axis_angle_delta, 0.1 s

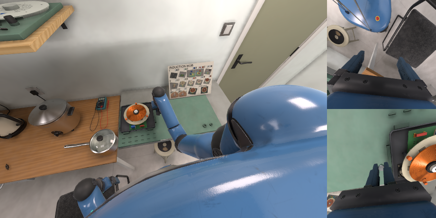R 519 -207 924, 7 0 -100, 28 96 2, 16. L 221 248 861, 0 0 -100, -20 98 0, 94. Base. Camera 94 -33 1620, 51 -26 -82, -45 -89 0

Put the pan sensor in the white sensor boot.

right position: 3.0 4.3 0.6; rotation: 0.14 0.99 0.00 1.6; gripper: 0.0
left position: 0.0 0.0 0.0
base: 0.0 0.0 0.0
